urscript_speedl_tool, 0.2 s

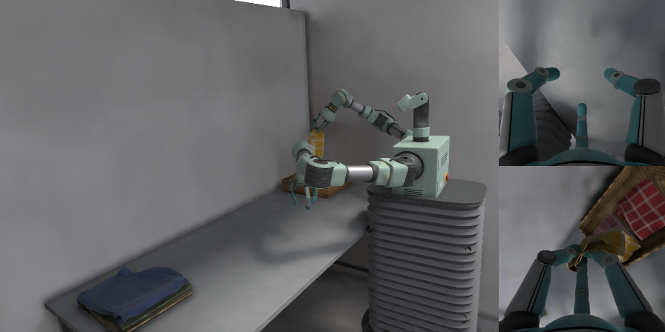R 374 331 2137, -54 78 31, 68 62 -39, 0, tips 0 -11 148, 4 4 148, -6 3 148. L 202 555 1517, 0 100 0, -90 0 45, 76, tips 0 46 147, 40 -23 147, -41 -23 147. Base. Camera 1492, -2 24 97, 100 8 0

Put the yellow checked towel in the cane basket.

speedl(in_tool([0.001, -0.006, 0.029, 0.02, 0.01, 0.03]), a=5) # right
rq_move(156) # right
set_thumb([0.000, 0.000, 0.000]) # right
set_index([0.000, 0.000, 0.000]) # right
set_middle([0.000, 0.000, 0.000]) # right
speedl(in_tool([0.000, 0.000, 0.000, 0.00, 0.00, 0.00]), a=5) # left
rq_move(118) # left
set_thumb([0.000, 0.000, 0.000]) # left
set_index([0.000, 0.000, 0.000]) # left
set_middle([0.000, 0.000, 0.000]) # left
set_base([0.000, 0.000, 0.00])
